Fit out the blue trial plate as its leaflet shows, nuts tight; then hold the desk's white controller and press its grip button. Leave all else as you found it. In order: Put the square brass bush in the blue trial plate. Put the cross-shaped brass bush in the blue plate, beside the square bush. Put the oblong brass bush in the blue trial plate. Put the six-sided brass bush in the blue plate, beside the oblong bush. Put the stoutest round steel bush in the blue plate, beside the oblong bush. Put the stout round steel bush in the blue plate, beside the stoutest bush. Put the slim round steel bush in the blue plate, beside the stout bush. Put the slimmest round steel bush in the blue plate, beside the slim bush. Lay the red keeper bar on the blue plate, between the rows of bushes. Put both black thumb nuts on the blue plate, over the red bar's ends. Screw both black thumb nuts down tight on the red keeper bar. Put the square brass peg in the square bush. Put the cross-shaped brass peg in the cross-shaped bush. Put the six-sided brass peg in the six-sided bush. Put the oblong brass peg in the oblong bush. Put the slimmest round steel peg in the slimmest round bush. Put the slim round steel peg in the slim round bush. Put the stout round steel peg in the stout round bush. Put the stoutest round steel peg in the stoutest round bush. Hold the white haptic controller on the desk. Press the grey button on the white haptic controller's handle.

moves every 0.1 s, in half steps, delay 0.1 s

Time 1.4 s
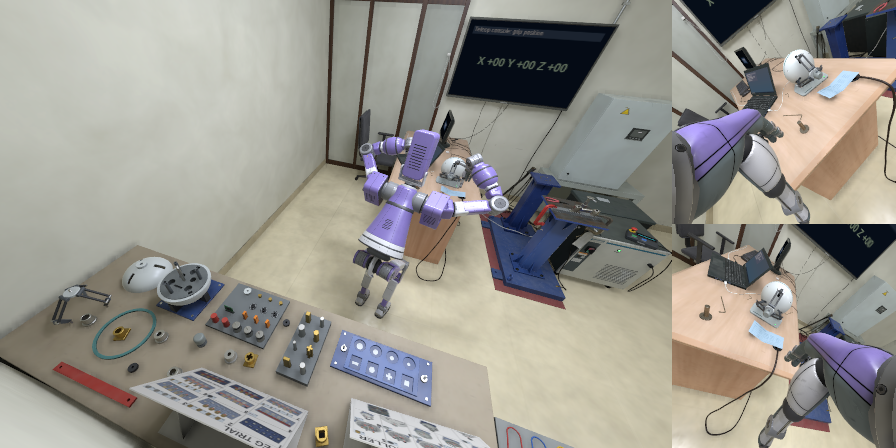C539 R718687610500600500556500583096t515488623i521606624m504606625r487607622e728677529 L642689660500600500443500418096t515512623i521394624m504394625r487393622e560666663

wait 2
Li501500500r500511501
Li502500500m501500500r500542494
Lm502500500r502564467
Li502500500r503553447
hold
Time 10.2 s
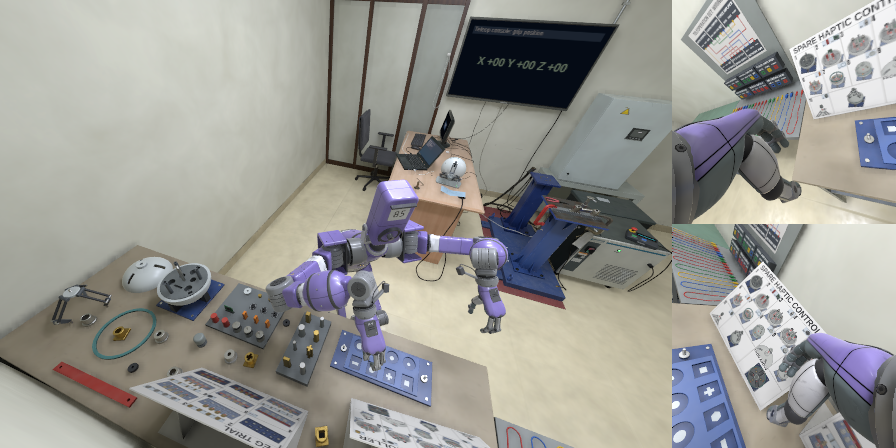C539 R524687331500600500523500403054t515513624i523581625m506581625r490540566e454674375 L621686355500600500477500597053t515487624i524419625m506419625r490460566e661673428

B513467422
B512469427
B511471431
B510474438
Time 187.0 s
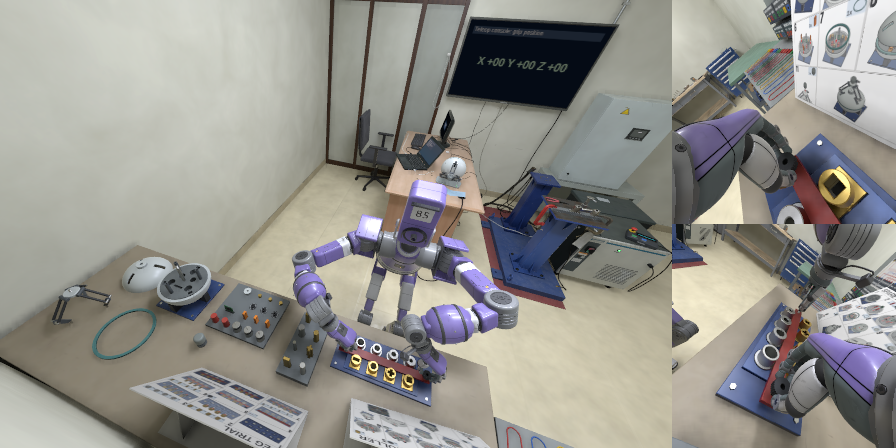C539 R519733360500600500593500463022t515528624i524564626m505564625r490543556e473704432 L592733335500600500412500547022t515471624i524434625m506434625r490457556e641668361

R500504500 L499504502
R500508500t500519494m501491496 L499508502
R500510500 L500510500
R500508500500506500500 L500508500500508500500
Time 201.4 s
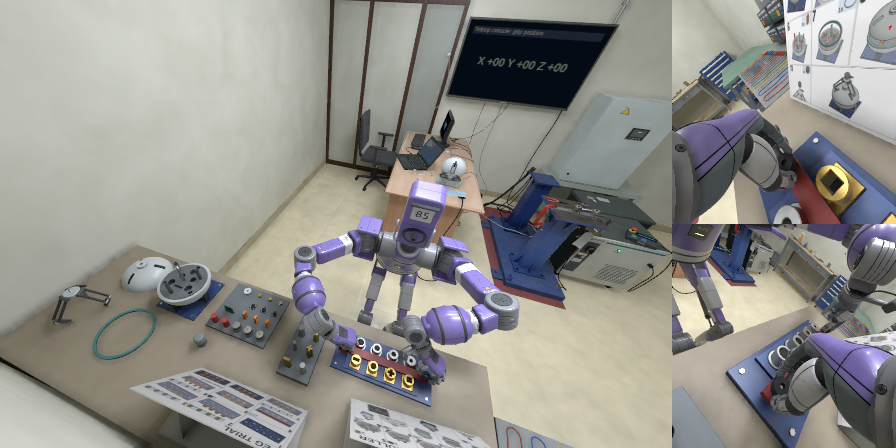C539 R519736360501600500600499504024t516528625i524567625m506566625r490541565e476691426 L592736335500600500412500548025t514473624i524433625m507432626r490460566e640668361

R500502500500576503500m500492497r500500497 L500500503501576498500t503483494i499506498m499508496
R502500501500606503500i499490497m500492497r500500497e463486579 L500498503500606500500t502484495i499507498r500500497
R500500500500612500500 L500498500500612500500t501483495i499511498m500511497r500500497
R501500498498606499500r500500497e479474563 L500498500500606500500t500484495i499511497
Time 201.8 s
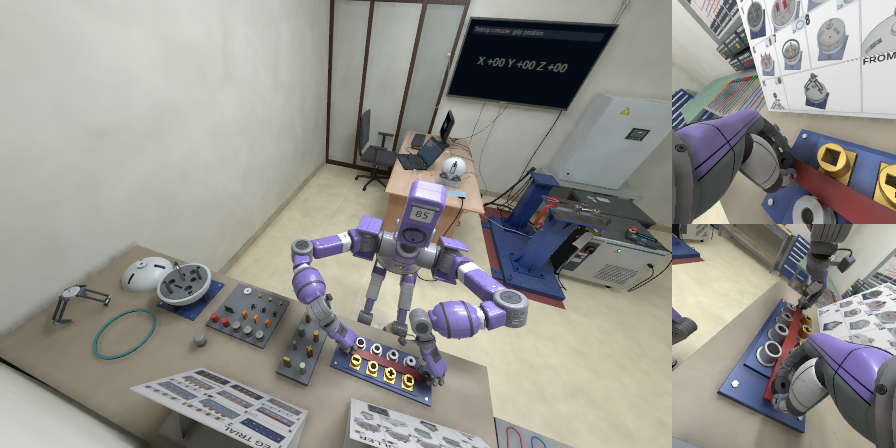C539 R519736360499600500583501444022t514529624i524566625m507566624r490541561e470689439 L592736335500600500457500591022t517470623i524433625m506433625r490460562e654668364

R501500498498598499500i498491498r500500497 L500498500502598501500r500500497
R501500498498592499500 L500498500502592501500t500482494i499509497r500499497e594538528
R501500498501592498500t504521493r500501497 L498498499500590500500
R501500498500594500500 L498498499500594500500t500485496i499507498m500508497r500499498
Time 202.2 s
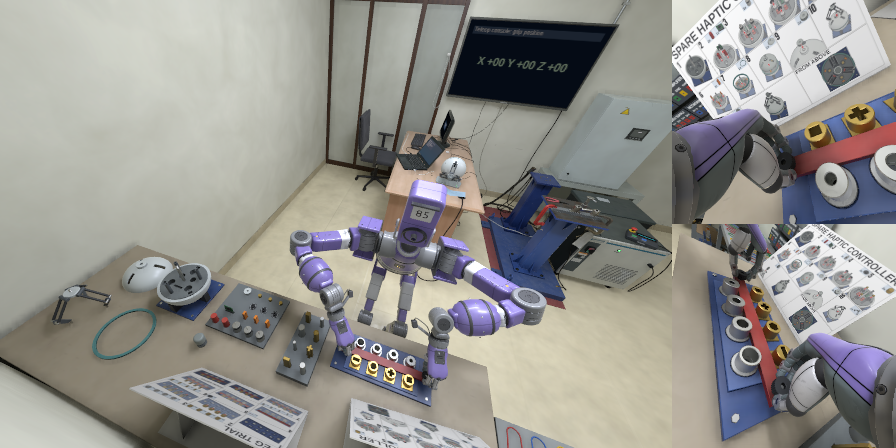C539 R519736360500600501523501403022t514529624i524565625m507566624r490541558e468685444 L592736335501600500531500595022t516471624i524435625m506434625r490459558e672674369

R500500497500594500500 L498498499500594503500t500483495m500509497r500499498
R500500497500594500500r500501499 L500498500502592501500t501481494m500509496e545516527
R500500497500592500500 L500500500500590500500r500499499
R500500497499588502500 L498498499499588502500r500499499
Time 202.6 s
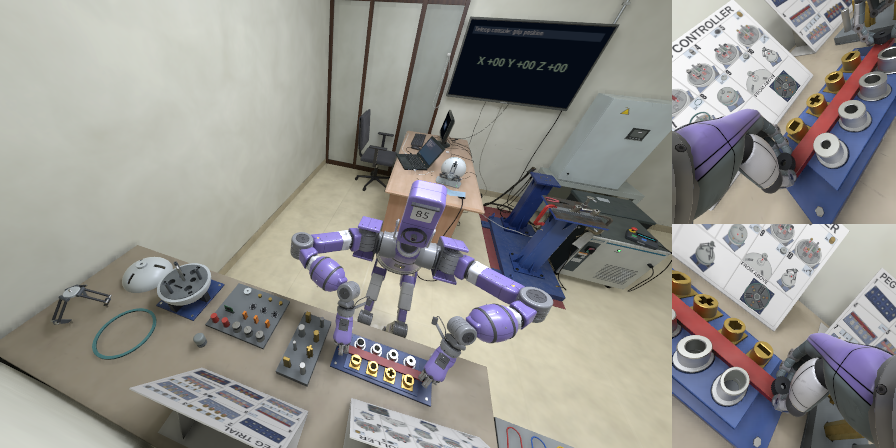C539 R519736360501600500467500406022t514529624i524565625m507566624r490542556e472683435 L592736335501600500577499563022t515471624i524435625m505434625r490458557e681678374

R500500497502588501500e541484422 L498498499500586503500
R500500497502592501500 L497498497502590501500
R498500499502598501500e555484418 L496498499500598500500e470562470
R498500499502606501500e568466421 L496498499500606500500
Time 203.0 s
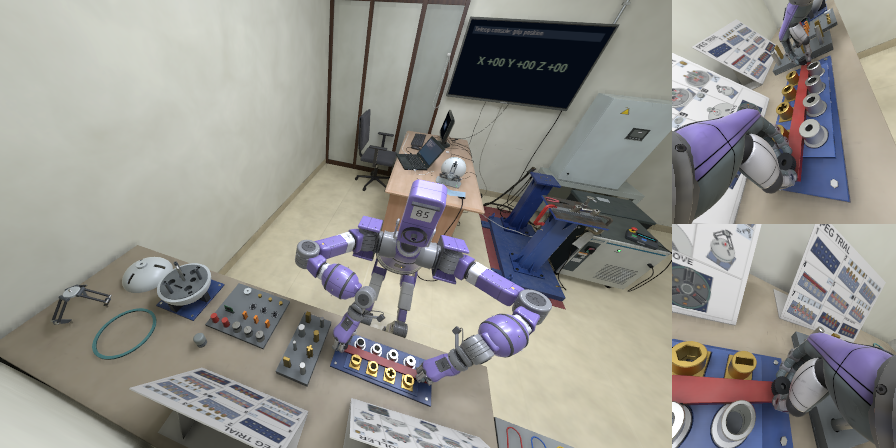C539 R519736360501600499417500444022t514529624i523565625m507566624r490542556e480680421 L593736335501600500600499506022t516472624i524435625m506435625r490457556e680685372

R500500497504616501500e580440426 L497500500502616501500
R498500499504614501500e585428438 L494498501502614501500
R498498499503578503500e559450463 L496498502502578501500
Lt498480494i498507498m501507498
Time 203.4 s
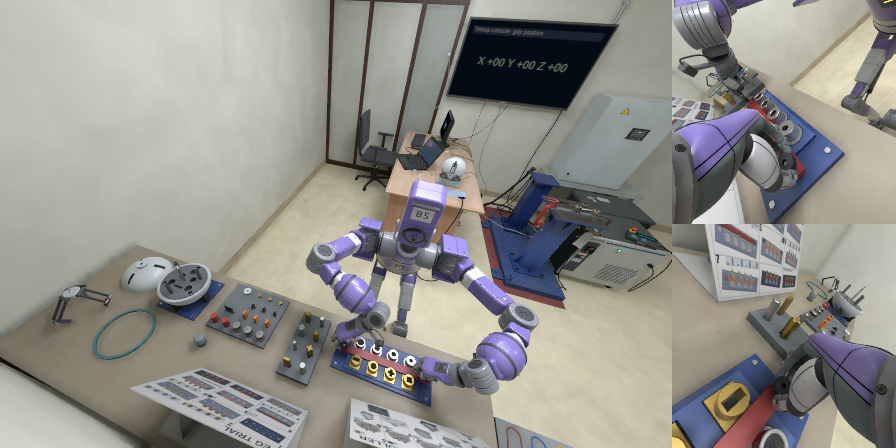C539 R519736360500600500401500511022t513529624i523565625m507566624r490542556e494669409 L593736335499600500580501439022t518472624i524435625m506435625r490457556e666690364

R497498500502508501500t506521493r500501499 L495498503
L495498503500502497500
Rt505517495i499493498m499493498 Lt497484495i499506498m500506498
Rt501507498i500497499m500497499r500500501 L496498502501500498500t499494498i500502499m500502499
